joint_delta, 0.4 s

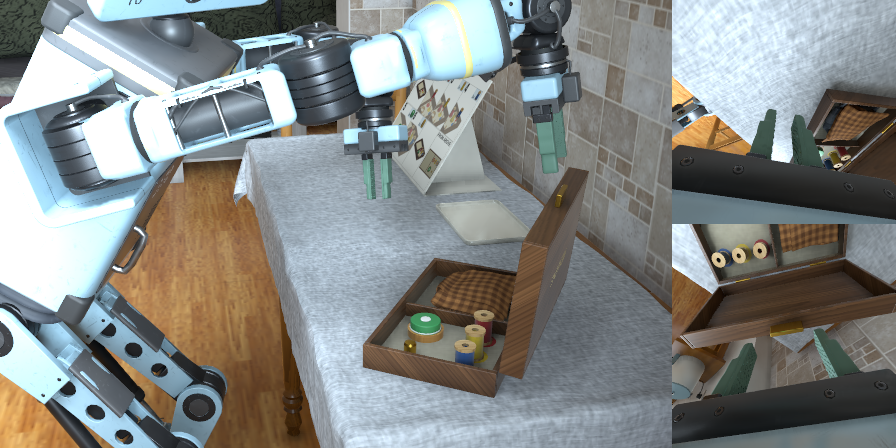R joints 137 5 -89 28 88 -96 41, 718 -171 310, 19 -7 -98, 32 95 -1, 70. L joints 123 47 -92 119 -88 71 139, 465 134 141, 8 -30 -95, 92 -34 18, 20. Torso joints 347. Base. Camera 488 -1304 658, -7 93 -37, 100 7 -1

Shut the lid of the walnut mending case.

R507421447329539507432500 L503505502508502503503500 T498 B500500500
